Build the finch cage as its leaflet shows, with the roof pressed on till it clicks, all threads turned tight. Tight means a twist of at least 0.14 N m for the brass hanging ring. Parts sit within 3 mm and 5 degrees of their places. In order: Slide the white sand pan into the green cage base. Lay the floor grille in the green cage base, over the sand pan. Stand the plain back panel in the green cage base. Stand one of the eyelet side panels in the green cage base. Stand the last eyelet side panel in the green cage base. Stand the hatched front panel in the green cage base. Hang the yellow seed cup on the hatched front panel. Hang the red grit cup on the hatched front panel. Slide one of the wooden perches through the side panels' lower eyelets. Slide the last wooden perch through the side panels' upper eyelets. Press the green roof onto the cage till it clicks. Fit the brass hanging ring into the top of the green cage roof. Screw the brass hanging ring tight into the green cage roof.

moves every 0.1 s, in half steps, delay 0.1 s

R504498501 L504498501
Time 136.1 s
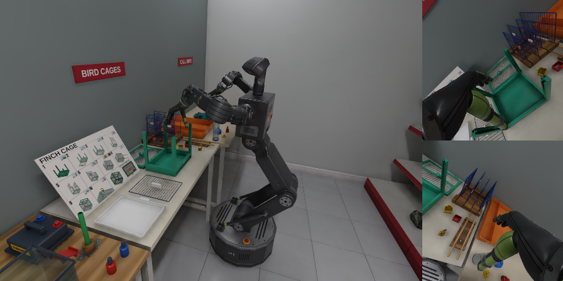C524 R506606616500600500408500540096t515488623i521606624m504606625r487607622l472604602e551562680 L458610532500600500591500459096t515512623i521394624m504394625r487393622l472396602e512565451

R504494501 L504492501
R504480501e500482500 L502478500e500480500
R501462502e500464500 L501460502e500462500
R501448502e502452500 L503448503e500452500
R503448503e502454500 L504448501e502454500
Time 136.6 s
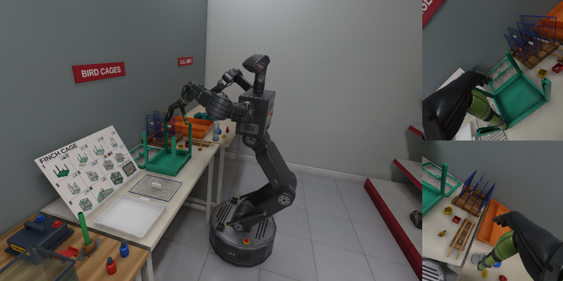C524 R506598616500600500408500540096t515488623i521606624m504606625r487607622l472604602e551555680 L458603532500600500591500459096t515512623i521394624m504394625r487393622l472396602e512559451

R504452501e500456500 L502450500e502456500
R504456501e500458500 L504456501e500458500
R504462501e498462500 L504464501e498462500
R504476501e498470501 L504476501e498470500
Le498486500
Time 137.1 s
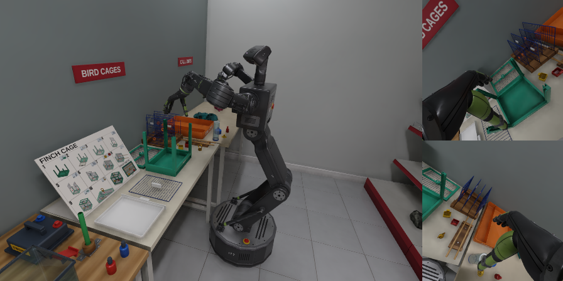C524 R506588616500600500408500540096t515488623i521606624m504606625r487607622l472604602e551544680 L458593532500600500591500459096t515512623i521394624m504394625r487393622l472396602e512548451

hold
hold
hold
hold
hold
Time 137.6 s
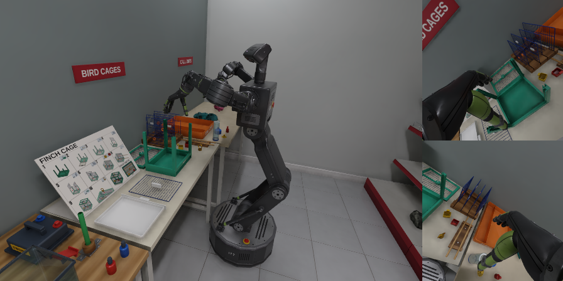C524 R506588615500600500408500540096t515488623i521606624m504606625r487607622l472604602e551544680 L459593532500600500591500459096t515512623i521394624m504394625r487393622l472396602e512548451

L502496500
L501496496500498500500
L500496492502496500500
L500498490504494499500e508508494
L499498487504492499500e508510492
L499496485504492499500e509516490
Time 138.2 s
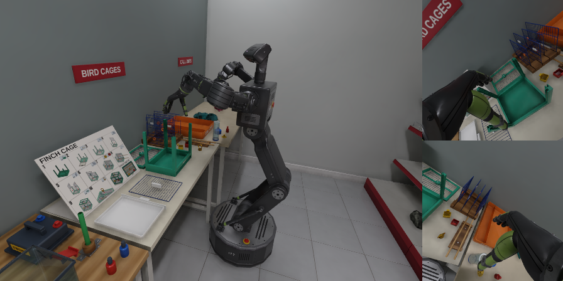C524 R506588615500600500408500540096t515488623i521606624m504606625r487607622l472604602e551544680 L458593529500600502593501463096t515512623i521394624m504394625r487393622l472396602e513550449

L499498485506492499500e509522490
L499500485507492497500e509522490
L499502485507490497500e509524488
L499504487509490496500e507530489
L500504492509492496500e502536490
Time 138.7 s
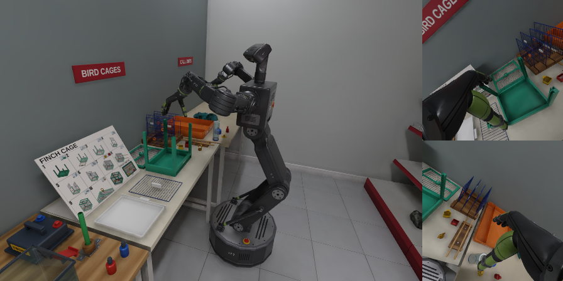C524 R506588616500600500408500540096t515488623i521606624m504606625r487607622l472604602e551544680 L457593525502599510596501471096t515512623i521394624m504394625r487393622l472396602e515558447

L499506494509492496500
L500506500509494496500e495540497
L501508506510496494500e488544499
L501508513510498494500e483540504
L501504521509500496500e480536508
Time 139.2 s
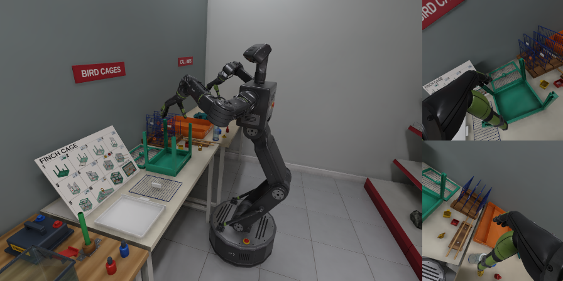C524 R506588615500600500408500540096t515488623i521606624m504606625r487607622l472604602e551544680 L456596526506598519597499476096t515512623i521394624m504394625r487393622l472396602e513568446

Re500500500 L502504525507502496500e474536513
L503502531507502496500e468534515
L503500538505504497500e465526518
L503498540503506497500e462518522
L505494542500508498500e459510527
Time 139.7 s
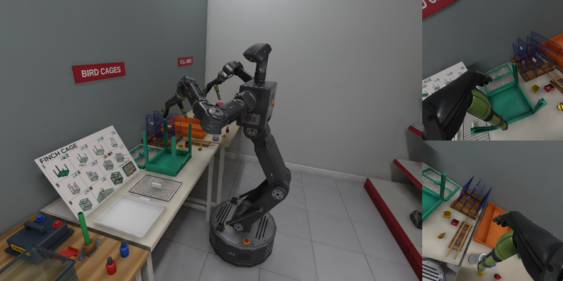C524 R506588616500600500408500540096t515488623i521606624m504606625r487607622l472604602e551544680 L456597534511596525596496473096t515512623i521394624m504394625r487393622l472396602e505576451

L506492545498510500500e459504527
L506488543496510501500e461494528
L507486541495508503500e463492528
L505486538493508504500e462486530
L506486536490508506500e465482529
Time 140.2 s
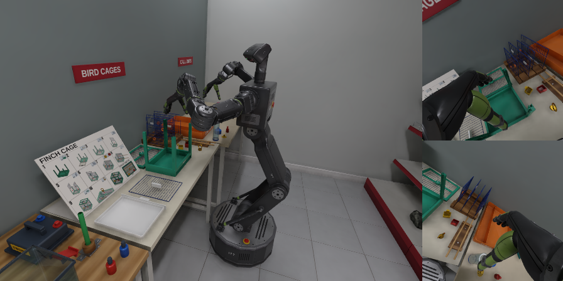C524 R506588616500600500408500540096t515488623i521606624m504606625r487607622l472604602e551544680 L457595545512597520594496466096t515512623i521394624m504394625r487393622l472396602e495575459

Re500498500 L507482532490508506500e468474530
L505482530490506506500e475470527
L505482524490504508500e477470528
L506482520488504507500e480470524
L504484517488504507500e485466519
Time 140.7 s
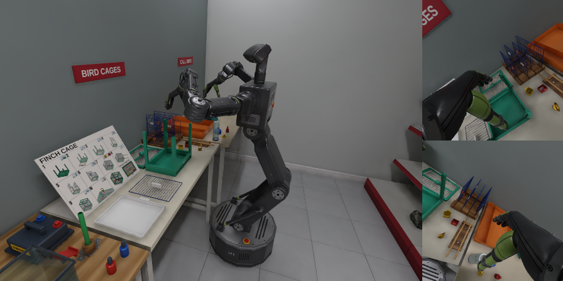C524 R506588616500600500408500540096t515488623i521606624m504606625r487607622l472604602e551544680 L457591552507599510592497461096t515512623i521394624m504394625r487393622l472396602e488567466

L503486513490502508500e488474518
L502484509492502506500e492474517
L503486507492502506500e492478517
R502498500 L503488507493500504500e493480513
L503490505495500505500e496484509
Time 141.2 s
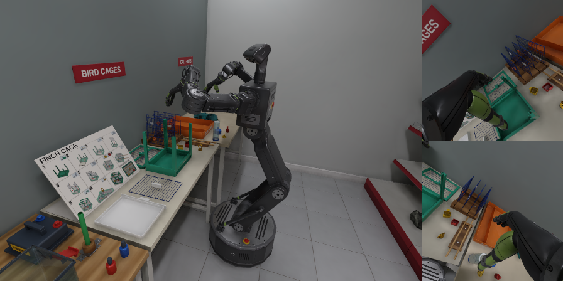C524 R506588616500600500408500540096t515488623i521606624m504606625r487607622l472604602e551544680 L457588554502600502591499460096t515512623i521394624m504394625r487393622l472396602e486560470

L501494502497500503500e499490506
hold
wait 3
L504496501
L506496501
L506496501
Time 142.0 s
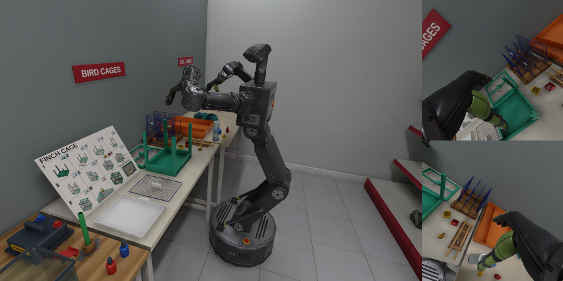C524 R506588616500600500408500540096t515488623i521606624m504606625r487607622l472604602e551544680 L457587554500600500592500460096t515512623i521394624m504394625r487393622l472396602e486559470

hold
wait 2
R504500501
R506502499496502499500
R511506498489504495500
R515510495481506492500e514506509
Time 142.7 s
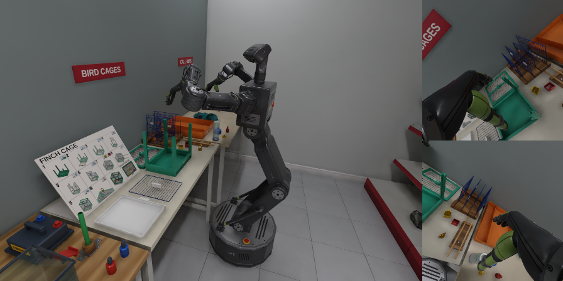C524 R507589615502600497409503541096t515488623i521606624m504606625r487607622l472604602e552545680 L457587554500600500591500460096t515512623i521394624m504394625r487393622l472396602e486559470

R518512492476510488500e521502515
R523512489468516486500e525506518
R528514484461520483500e530512521
R532512479454524479500e537512525
R535506475448528477500e543516527
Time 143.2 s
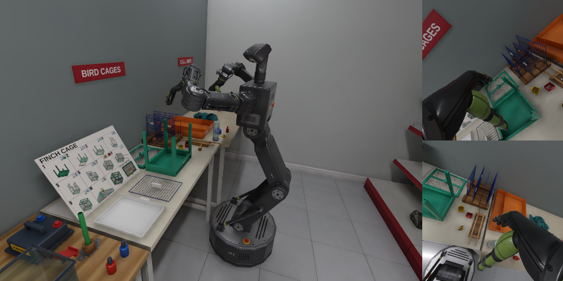C524 R514593610513592464419531549096t515488623i521606624m504606625r487607622l472604602e559547685 L457587554500600500591500460096t515512623i521394624m504394625r487393622l472396602e486559470

R534496471440534474500e549518528
R532486468433540470500e555520527
R526472467428548467500e559522528
R517458469422554463500e563526527
R505442477415558460500e570528525
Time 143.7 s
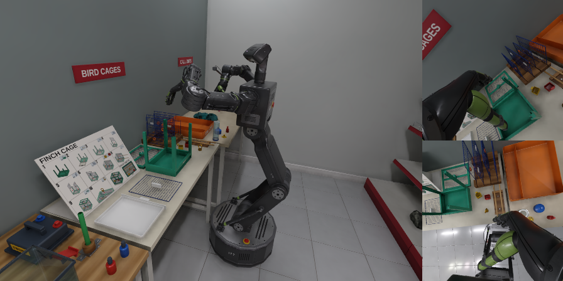C524 R520586599508548413454579540096t515488623i521606624m504606625r487607622l472604602e574552692 L457587554500600500591500460096t515512623i521394624m504394625r487393622l472396602e486559470

R492426490410564456500e577530522
R479414510404570453500e580534517
R465408535399574448500e585536514
R454408565393576446500e585536506
R446414600388578445500e588538500
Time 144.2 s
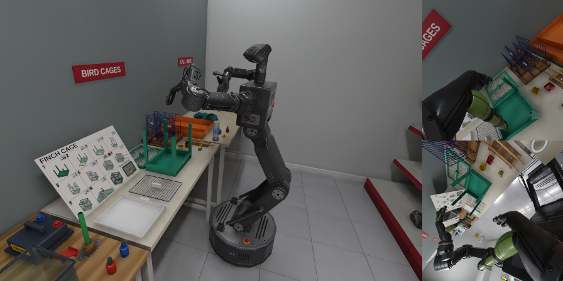C524 R510561605449472418502594466096t515488623i521606624m504606625r487607622l472604602e596561696 L457587554500600500591500460096t515512623i521394624m504394625r487393622l472396602e486559470

R445430631386576444500e587538496
R449450648383574448500e578536492
R455466639391566456500
R455476613407556466500
R455490588423550470500
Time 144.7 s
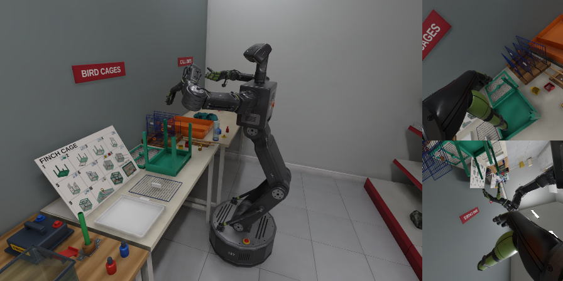C524 R495548643406466506486521403096t515488623i521606624m504606625r487607622l472604602e611568695 L457587554500600500591500460096t515512623i521394624m504394625r487393622l472396602e486559470

R457508576431546469500e478496505
R469526581432546466500e483502504
R488542602427552462500e498506501
R516546625423558461500
R541552631420560465500
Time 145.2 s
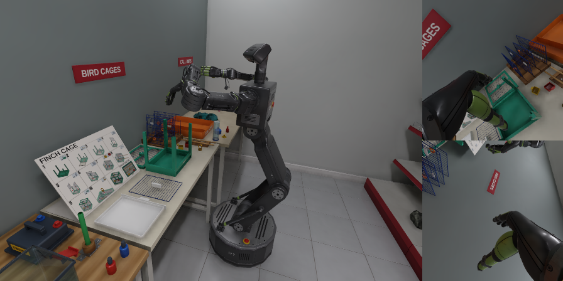C524 R489558672419520555441471424096t515488623i521606624m504606625r487607622l472604602e610568695 L457587554500600500591500460096t515512623i521394624m504394625r487393622l472396602e486559470

R558558620419560467500
R568564596423558470500
R573562575427554471500
R576558551433548472500
R579552533438542473500
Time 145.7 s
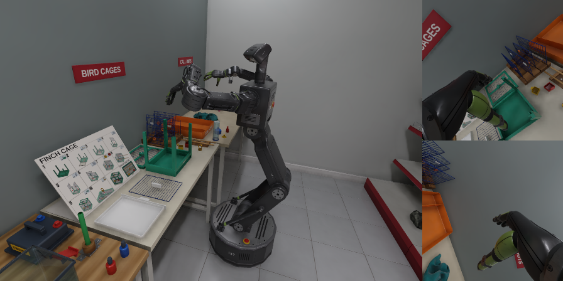C524 R508577696463578550408462490096t515488623i521606624m504606625r487607622l472604602e619570692 L457587554500600500591500460096t515512623i521394624m504394625r487393622l472396602e486559470

R576546518444538477500
R570536508452534478500
R564528499457528480500
R557522495461524481500
R549518491469520484500
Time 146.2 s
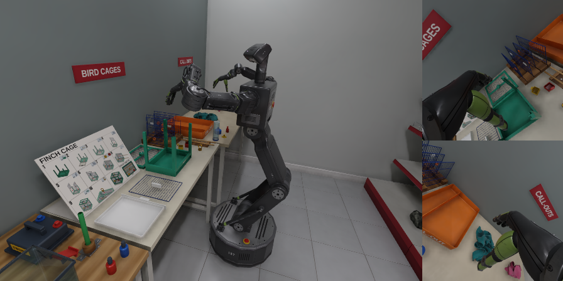C524 R527588697491598516406486530096t515488623i521606624m504606625r487607622l472604602e625572690 L457587554500600500591500460096t515512623i521394624m504394625r487393622l472396602e486559470

R541512491474516488500
R531508491480512489500
R523504491487508493500
R514500493493504496500
hold
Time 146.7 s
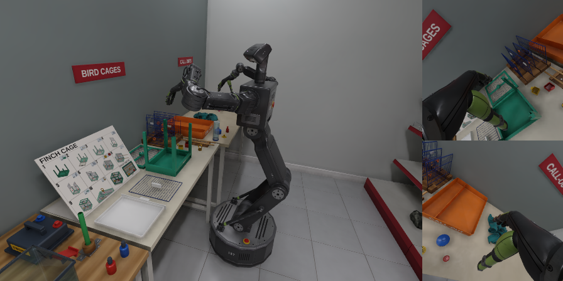C524 R535591695500600500409500540096t515488623i521606624m504606625r487607622l472604602e628573689 L457587554500600500591500460096t515512623i521394624m504394625r487393622l472396602e486559470

hold
R500498498
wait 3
R503496497
hold
R503496497
R503496497
hold
hold
B498502499
B492506497
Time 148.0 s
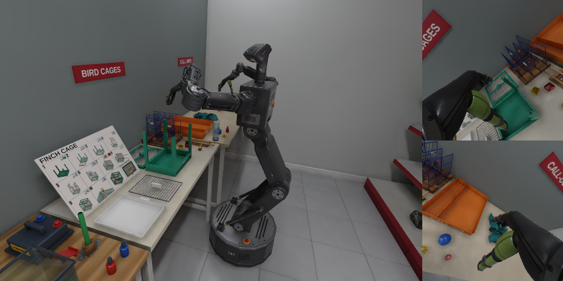C524 R535591695500600500409500540096t515488623i521606624m504606625r487607622l472604602e628573688 L457587554500600500591500460096t515512623i521394624m504394625r487393622l472396602e486559470

B483513495
B475521492
B467528489
B460533487
B455537486
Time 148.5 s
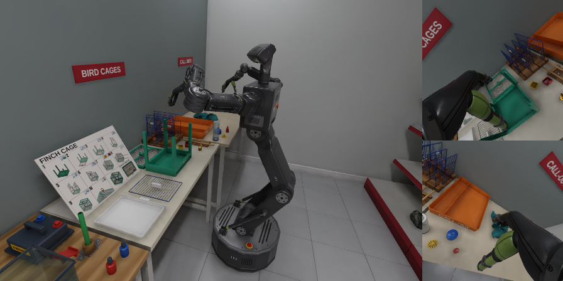C524 R546591682500600500410500543096t515488623i521606624m504606625r487607622l472604602e641573670 L464587544500600500590500457096t515512623i521394624m504394625r487393622l472396602e492559456

B452540485
B449542483
B448543483
B449542483
L501498496 B452540484
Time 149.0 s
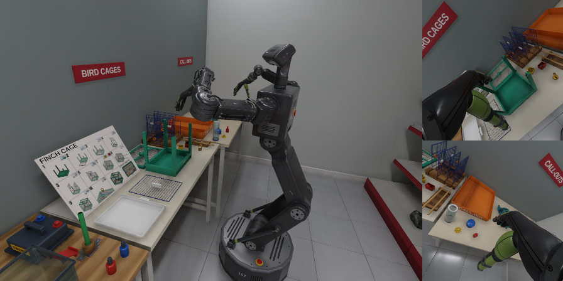C524 R569591652500600500412500548096t515488623i521606624m504606625r487607622l472604602e662573634 L479587519500600500588500452096t515512623i521394624m504394625r487393622l472396602e500559430

B455537485
B460533487
B466527489
B474521492
B482515494
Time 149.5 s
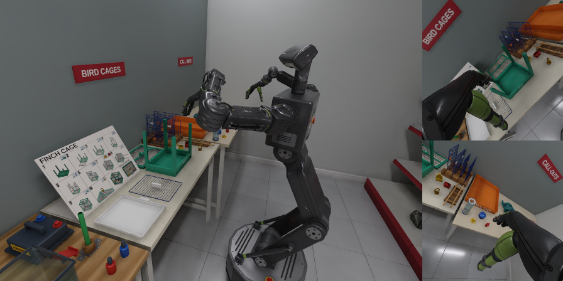C524 R586590626500600500415500553096t515488623i521606624m504606625r487607622l472604602e677573607 L489587498500600501585500447096t515512623i521394624m504394625r487393622l472396602e505559411

B491508497
hold
hold
hold
hold
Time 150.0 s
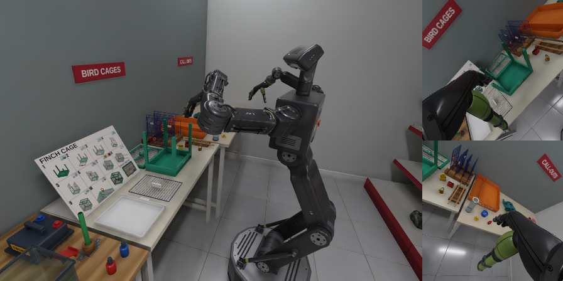C524 R587591623500600500415500553096t515488623i521606624m504606625r487607622l472604602e678573604 L490587496500600500585500447096t515512623i521394624m504394625r487393622l472396602e506559409

hold
hold
hold
Li501500500r500511501l500502501
Li502500500m501500500r500542494l502524507
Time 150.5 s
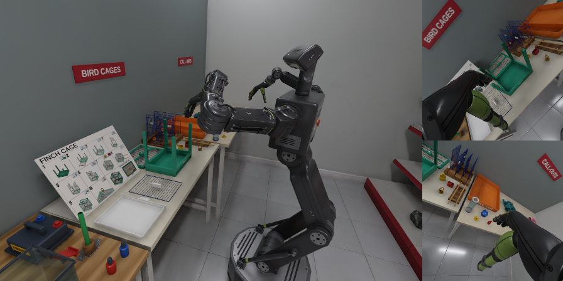C524 R588590623500600500415500553096t515488623i521606624m504606625r487607622l472604602e678573604 L490587496500600500585500447096t515512623i521394624m504394625r487393622l472396602e506559409

Li502500500m502500500r502563467l506554496
Lr503551448l507561468
Lr502523457l505538455
Ll501511465
Ll500500486
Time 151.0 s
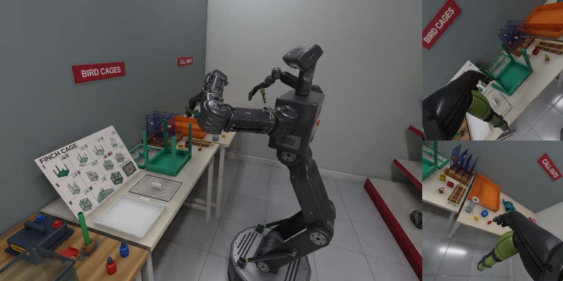C524 R588591623500600500415500553096t515488623i521606624m504606625r487607622l472604602e678573604 L490587496500600500585500447096t515512623i523394624m506394625r490461572l479462570e506559409

Lt500499500i501501500m500501500r500499495l500499494
L492512490500492500500t500488501i500515501m500512500
L476530478500478502500i500515501
L460554462500462502500t500486501i500513500m500512500
L444574448500448502500t500488500i500511500m500512500
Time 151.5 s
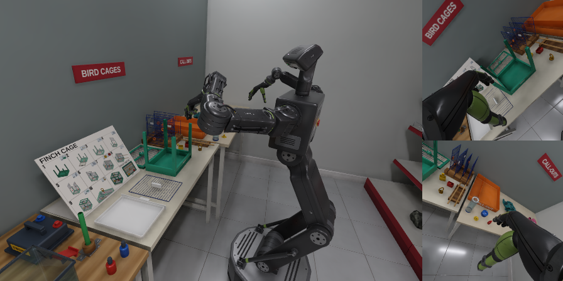C524 R588591623500600500415500553096t515488623i521606624m504606625r487607622l472604602e678573604 L487591493500600500590500456079t515501624i523409625m506405625r490460566l478461560e506561407

L434588439500440502500t500487500i500512500m500512500
L430590438499438504500t500488500i500511500m500512500
L430590438499436504500t500496500i500505500m500505500
L430590438499436504500t500497500i500503500m500505500e494524509
L430592440497436505500t500497500m500504500e488524518
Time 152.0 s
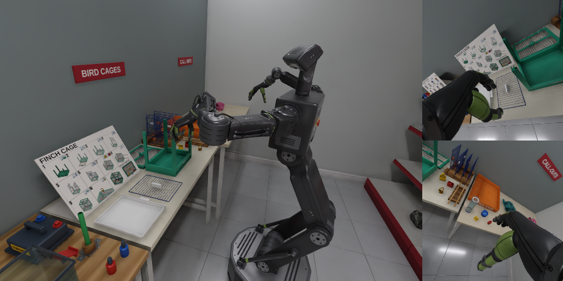C524 R588591623500600500415500553096t515488623i521606624m504606625r487607622l472604602e678573604 L468615478499600499599501511050t515486624i523423625m506420625r490460566l478461560e506570406

L430590440497438505500e486526525
L430590438499438504500t501489499i500506500m500505499r500500499l501500498e485528529
L430590440499436504500t500498500i500501500m500501500r501500500l501500499
L430588440499436504500t500501500i500499500r501500500
L430590440499436504500r500500501l500500501
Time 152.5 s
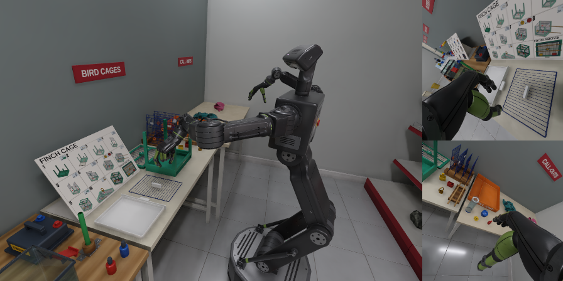C524 R588591623500600500415500553096t515488623i521606624m504606625r487607622l472604602e678573604 L449640462498600496576504565039t516479624i523426625m506425625r490460566l479461559e502578414

L433586443499440504500r499500500
L438580449499444504500
L446566457499452504500
L460546468499464504500
L477526482500478502500
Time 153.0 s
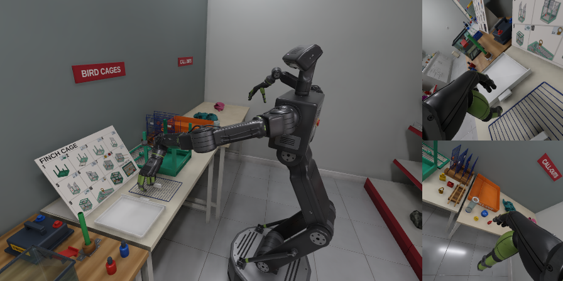C524 R587591623500600500415500553096t515488623i521606624m504606625r487607622l472604602e679573604 L432662448498600494535507594043t515482624i523424625m506424625r490460566l479461560e498590432

L493510494
hold
hold
hold
hold
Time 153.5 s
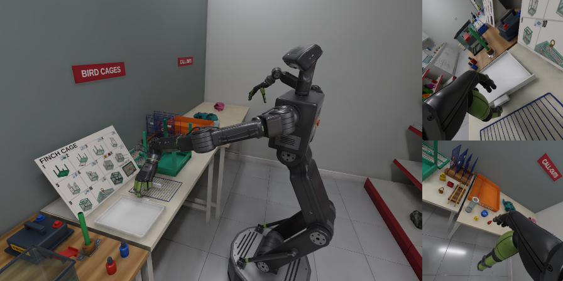C524 R588591623500600500415500553096t515488623i521606624m504606625r487607622l472604602e679573604 L430664446498600493528507596043t515482624i523424625m506424625r490460566l479461560e498591434

hold
hold
L500498500
hold
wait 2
L500520492
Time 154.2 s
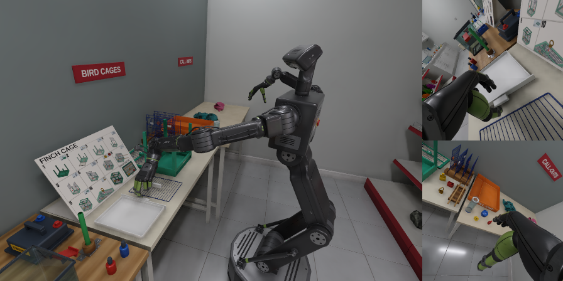C524 R588591623500600500415500553096t515488623i521606624m504606625r487607622l472604602e679573604 L430664447498600493529507596043t515482624i523424625m506424625r490460566l479461560e498591435

L497542487501500502500e503518515
L498550489e503522521
L501542496
L502524499
L502506499
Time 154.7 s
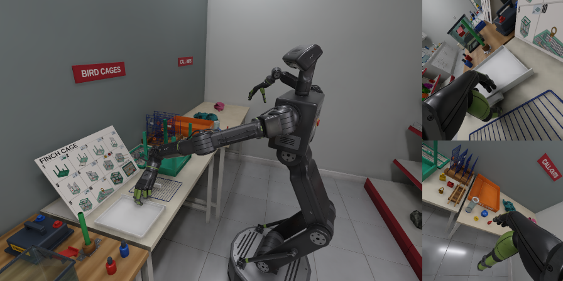C524 R588591623500600500415500553096t515488623i521606624m504606625r487607622l472604602e679573604 L429675445498600494528507596043t515482624i523424625m506424625r490460566l479461560e499596439

hold
hold
hold
L500498498t500495500i500505500m500505500
hold
Lt500495500i500505500m500505500
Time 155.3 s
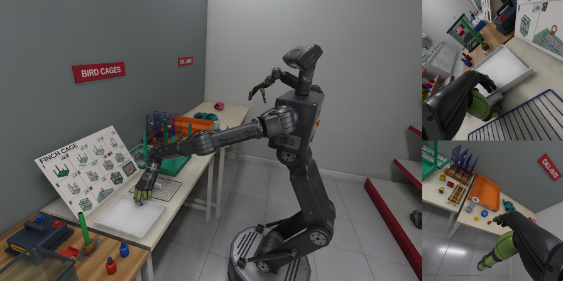C524 R588591623500600500415500553096t515488623i521606624m504606625r487607622l472604602e679573604 L429675445497600494528507596036t515479624i523428625m506428625r490460566l479461560e499596439

Lt500496500i500505500m501505500
Lt500496500i500505500m501505500
Lt499496500i500505500m500505500
Lt499496500i500505500m500505500
Lt500496500i500505500m500505500
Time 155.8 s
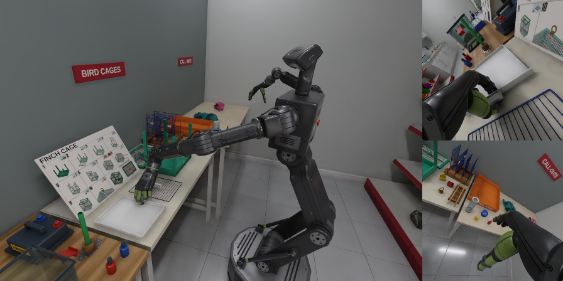C524 R588591623500600500415500553096t515488623i521606624m504606625r487607622l472604602e679573604 L429675445497600494528507596023t515474624i523435626m506435625r490460566l479461560e499596439

Lt500495500i500506500m500505500
Lt500498500i500501500m500501500
Lt501488497i499504498m499504498r500500499l500500499
Lt502479493i499509497m499508496r500500497l501500497
Lt503473490i498512495m499512494
Lt503475491i498513496r500500497l501499497
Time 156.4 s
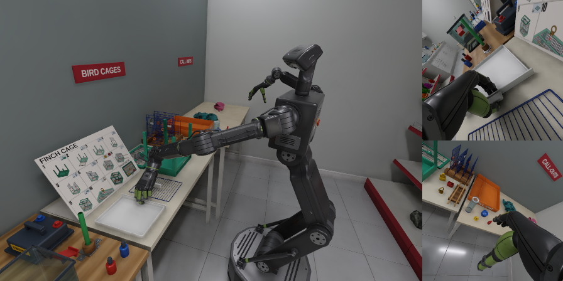C524 R588591623500600500415500553096t515488623i521606624m504606625r487607622l472604602e679573604 L429675445497600494529507596019t515471624i524437625m506437625r490460564l479461558e499596439

Lt502475491i498514495m500513494r500500497l501500497
Lm500513495l500500498
Lr500500497l500500498
hold
Lr500499497l500499498
L500486498
